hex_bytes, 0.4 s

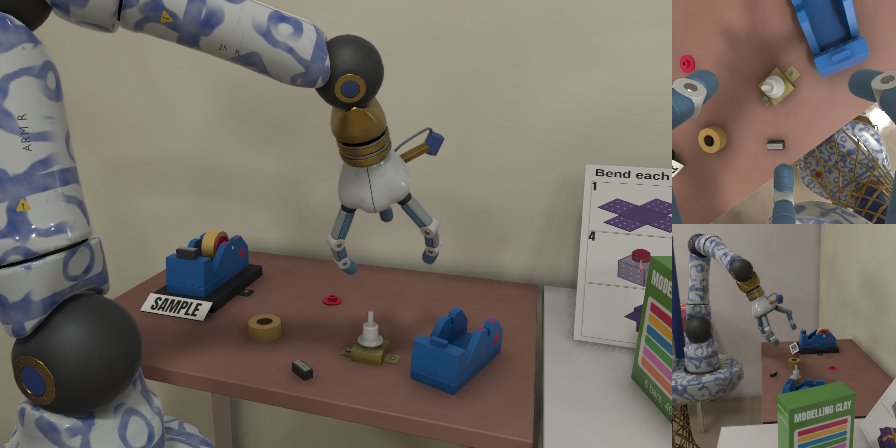R 67 241 714, 22 88 42, -3 44 -90, 100, tips 0 -58 146, 50 29 147, -50 29 147. Base. Camera 449, 0 29 96, 100 0 0

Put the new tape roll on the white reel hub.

81679DACF9B654372D4A6800800800800800800800800800800800800
